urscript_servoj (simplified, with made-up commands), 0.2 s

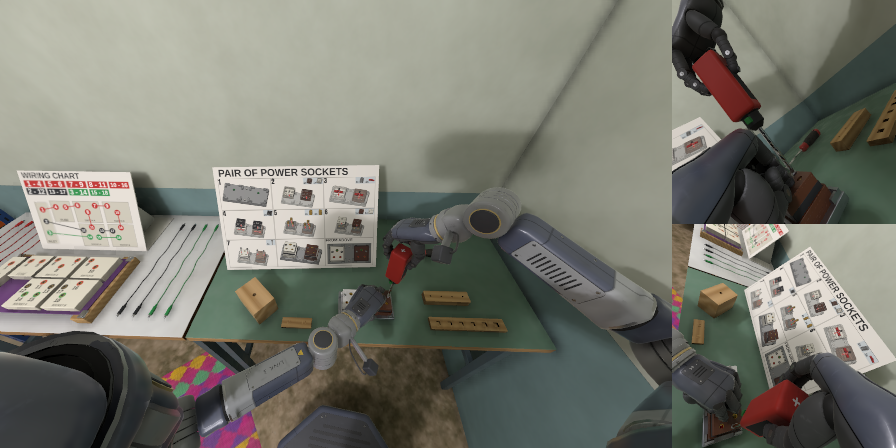R joints 46 76 -78 103 82 -68 -5, 474 -89 242, 0 0 -100, 53 85 0, 36, tips 18 20 124, 24 71 126, 6 71 125, -10 43 56, -22 42 51. L joints 79 16 -130 92 -68 -16 83, 449 -70 62, 55 -38 -74, -61 42 -67, 0, tips 21 -44 80, 17 -48 125, 6 -44 74, -10 -40 66, -22 -38 60. Torso joints 628. Base. Camera 116 10 693, 70 12 -70, 17 -99 0
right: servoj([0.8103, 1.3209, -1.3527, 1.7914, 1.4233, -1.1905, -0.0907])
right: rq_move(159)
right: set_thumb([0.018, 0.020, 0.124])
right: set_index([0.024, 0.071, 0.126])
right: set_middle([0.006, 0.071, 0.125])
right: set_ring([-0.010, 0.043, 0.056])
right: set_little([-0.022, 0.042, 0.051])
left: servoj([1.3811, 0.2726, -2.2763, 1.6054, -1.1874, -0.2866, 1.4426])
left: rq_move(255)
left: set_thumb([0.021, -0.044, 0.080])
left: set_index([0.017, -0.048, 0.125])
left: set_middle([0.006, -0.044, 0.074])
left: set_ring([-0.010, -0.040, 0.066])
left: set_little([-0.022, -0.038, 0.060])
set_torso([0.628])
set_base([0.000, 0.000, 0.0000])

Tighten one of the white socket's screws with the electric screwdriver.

right: servoj([0.8010, 1.3227, -1.3351, 1.7655, 1.4737, -1.2081, -0.1733])
right: rq_move(200)
right: set_thumb([0.024, 0.054, 0.112])
right: set_index([0.022, 0.055, 0.121])
right: set_middle([0.006, 0.055, 0.119])
right: set_ring([-0.011, 0.042, 0.057])
right: set_little([-0.021, 0.042, 0.051])
left: servoj([1.3824, 0.2663, -2.2720, 1.5936, -1.1962, -0.2800, 1.4464])
left: set_thumb([0.022, -0.044, 0.080])
left: set_index([0.016, -0.050, 0.125])
set_base([0.000, 0.000, -0.0001])
